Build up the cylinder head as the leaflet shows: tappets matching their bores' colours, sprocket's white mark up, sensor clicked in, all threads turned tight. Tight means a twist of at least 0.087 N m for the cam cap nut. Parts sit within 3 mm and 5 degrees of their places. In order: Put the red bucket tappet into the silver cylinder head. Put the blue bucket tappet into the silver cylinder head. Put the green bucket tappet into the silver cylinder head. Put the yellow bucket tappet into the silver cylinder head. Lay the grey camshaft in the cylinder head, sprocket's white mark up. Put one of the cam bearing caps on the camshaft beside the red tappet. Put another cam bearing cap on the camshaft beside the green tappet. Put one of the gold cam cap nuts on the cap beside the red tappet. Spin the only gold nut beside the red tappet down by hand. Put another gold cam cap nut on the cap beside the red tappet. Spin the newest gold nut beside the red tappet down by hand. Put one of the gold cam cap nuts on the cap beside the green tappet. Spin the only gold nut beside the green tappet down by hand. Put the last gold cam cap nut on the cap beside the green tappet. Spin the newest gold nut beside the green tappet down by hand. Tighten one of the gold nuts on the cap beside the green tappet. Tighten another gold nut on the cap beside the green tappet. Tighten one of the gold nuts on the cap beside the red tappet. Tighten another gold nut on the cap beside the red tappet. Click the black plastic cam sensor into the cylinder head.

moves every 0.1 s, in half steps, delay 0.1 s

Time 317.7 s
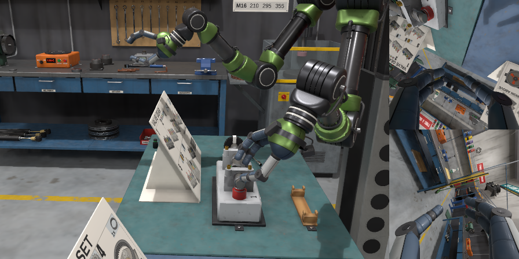C518 R446533580402515510488404526040t500471646i512528647m488528647e564559605 L528579433440572535497542409036t500527645i512474646m488474646e600575494

R476542589441550489500
R481556586441550486500
R485566584441550486500
R491576580441550482500
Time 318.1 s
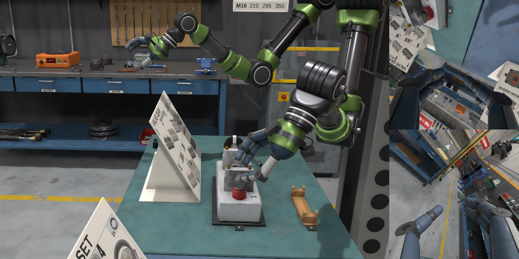C518 R442542595410530531495421561040t500471646i512528647m488528647e561558610 L528579433440572535497542409036t500527645i512474646m488474646e600575494

R497584575443550480500
R503590570444550478500
R509596566444552478500
R515598561447552478500
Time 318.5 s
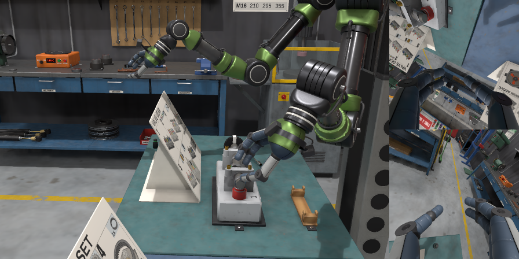C518 R441557608426553542509446584040t500471646i512528647m488528647e559558615 L528579433440572535497542409036t500527645i512474646m488474646e600575494

R520602554446552475500
R526602549447552474500
R528602546447552474500
R531600538449554475500
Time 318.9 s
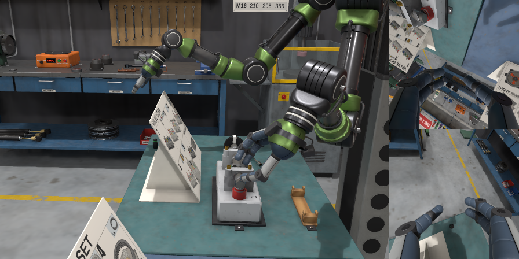C518 R445576618450576541532472590040t500471646i512528647m488528647e559558620 L528579433440572535497542409036t500527645i512474646m488474646e600575494

R535600533449554475500
R538598526450554473500
R537590520455550474500
R526560512469534482500
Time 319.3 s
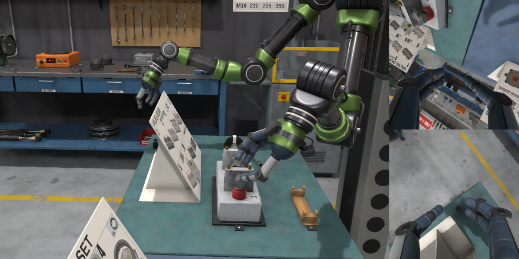C518 R451594623476593527558491581040t500471646i512528647m488528647e559559625 L528579433440572535497542409036t500527645i512474646m488474646e600575494

hold
R505504504
hold
R503498502
R506506502496504499500
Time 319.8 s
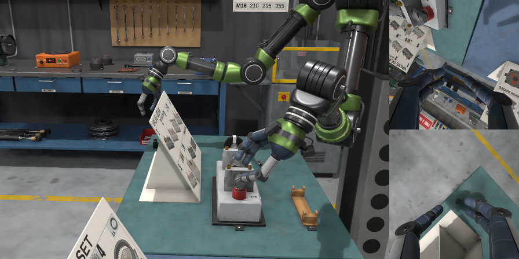C518 R453600623484597520566495575040t500471646i512528647m488528647e559559627 L528579433440572535497542409036t500527645i512474646m488474646e600575494

R518536506481520489500
R528568509467536481500
R533594509464540478500
R528602506470534483500
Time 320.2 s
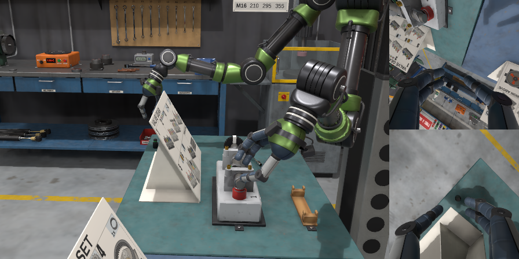C518 R456605624491599513573498569040t500471646i512528647m488528647e560559629 L528579433440572535497542409036t500527645i512474646m488474646e600575494

R519596504483520490500
R510580503
R504548501
hold
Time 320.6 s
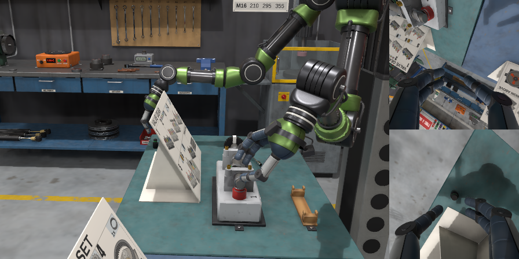C518 R459622624501600500582500557040t500471646i512528647m488528647e560559631 L528578433440572535497542409036t500527645i512474646m488474646e600575494

hold
hold
R498516506t500506500i500495500m500495500
R496534509
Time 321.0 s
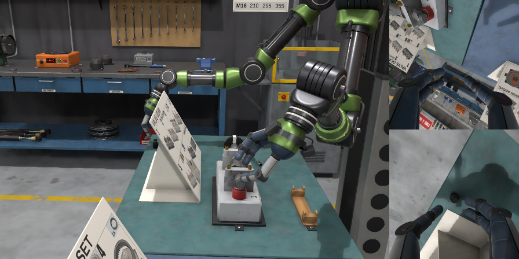C518 R459625624500600500582500557040t500471646i512528647m488528647e560559631 L528579433440572535497542409036t500527645i512474646m488474646e600575494

R496544509500502500500t500506500i500495500m500495500
R498538506t500506500i500495500m500495500 L502498501
R499522504t500506500i500495500m500495500
R502510501t500506500i500495500m500495500
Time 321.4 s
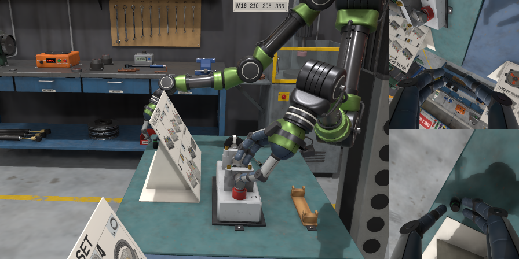C518 R458632625500600500583500556027t500478646i512522647m488522647e557557631 L528579433440572535497542409036t500527645i512474646m488474646e600575494

Rt500506500i500495500m500495500
Rt500506500i500495500m500495500
Rt500506500i500495500m500495500
Rt500506500i500495500m500494500
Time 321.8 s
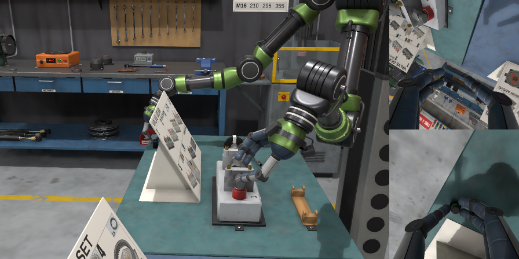C518 R458633625500600500583500556014t500485646i512516647m488516647e557557631 L528579433440572535497542409036t500527645i512474646m488474646e600575494

Rt500506500i500494500m500494500
Rt500501500i500494500m500499500
Rt500504498i500498499m500497498
Rt500509496i500494497m500493497
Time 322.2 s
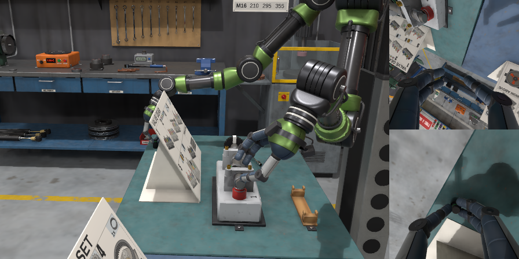C518 R458633625500600500583500556008t500488647i512513648m488514648e557557631 L528579433440572535497542409036t500527645i512474646m488474646e600575494

Rt500512494i500493496m500491496
Rt500510496m500491497
hold
Ri500491497
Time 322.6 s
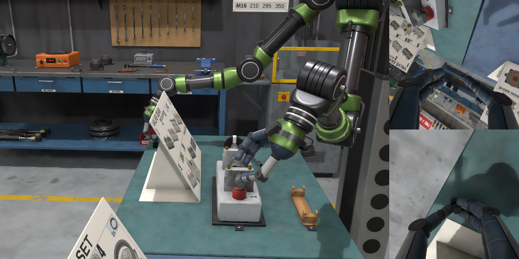C518 R458633625500600500583500556007t500490645i512513647m488514647e557557631 L528579433440572535497542409036t500527645i512474646m488474646e600575494

Rt500508497
R502494501 L502496507t500502500i500498500m500498500
R503470500499500502500 L499486532503504502500
R502440497496498502500 L495474564507510508500
R502406491490496503500 L494460595512516511500t500501500
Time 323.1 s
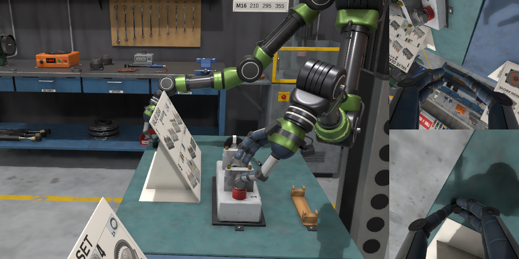C518 R458632625500600500583500556006t500490645i512513647m488514647e557557631 L528578434440571536497542409038t500528645i512473647m488473646e600575494

R502384487484494505500 L494454612515520513500
R501372481478494506500t500509496i500490495m500489495 L491450620519524514500
R501368478475492507500t500510495i500489495m500488495 L490450622522526514500
R499366474471492506500t500512495i500488495m500487495 L490450622524528515500
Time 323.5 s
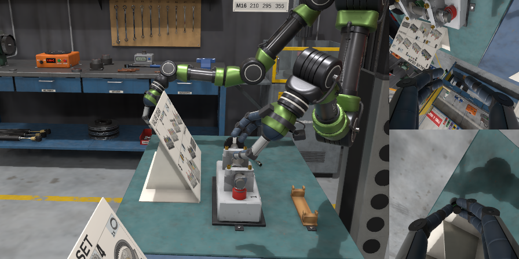C518 R458614622497600492581507558006t500490645i512513647m488514647e561560632 L526571452439564547484548414040t500529645i512472647m488472646e602577500

R497366473470490507500 L490452622527530515500
R499368474468490506500 L490452624528532516500
R499368474465490507500t500511496i500488495 L490454624529532514500
R499366474464490505500t500511495i500490496m500489496 L490456624530532513500
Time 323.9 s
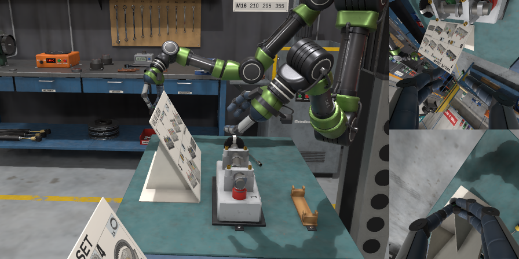C518 R458591617494597475577521560004t500492645i512512647m488513647e559559634 L524562474444551566466558426040t500529645i512472647m488472646e603578504

R500366473464490505500 L489460626532534511500
R500368473464488505500 L489464626530534510500
R500368473461488506500 L488468628531532508500
R499368474459488505500 L488472628530530507500
